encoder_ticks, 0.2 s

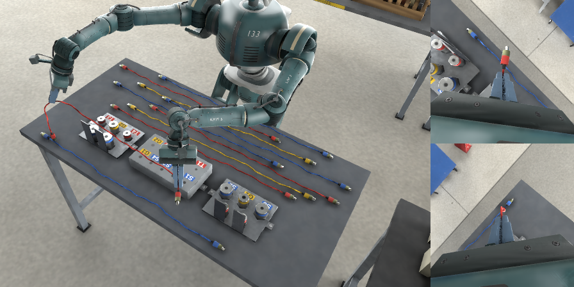R joints 96 42 -89 55 69 -78 -130, 669 -429 205, 39 -28 -88, -58 -81 0, 2. L joints 83 11 -76 56 49 -90 -105, 670 131 142, 40 27 -88, 54 -84 -1, 3. Torso joints 370. Base. Camera 1171 571 1069, -57 -35 -74, -55 83 3
3142,2521,1037,2670,2836,1160,566,2,2994,2169,1185,2684,2607,1025,851,3,370,0,0,2048

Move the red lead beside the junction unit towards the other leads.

3144,2581,1051,2698,2844,1187,472,0,3042,2150,1207,2712,2635,1002,777,0,370,0,0,2048
